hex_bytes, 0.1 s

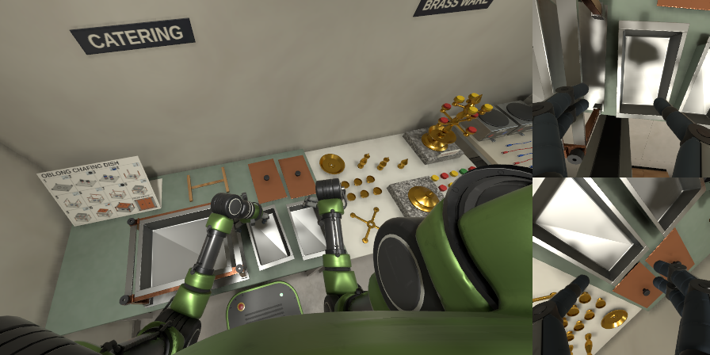R 210 827 355, -23 94 26, -85 -33 41, 83, tips 0 -51 146, 12 49 147, -12 49 147. L -60 812 288, -4 100 1, 97 3 26, 84, tips 0 52 145, 12 -50 147, -12 -50 147. Base. Camera 1026, 0 85 53, 100 0 0

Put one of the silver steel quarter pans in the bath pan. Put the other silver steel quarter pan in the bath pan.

8107D98497CF784A035588008008008008008008008008007F584585982A7F27E5549800800800800800800800800800800800800
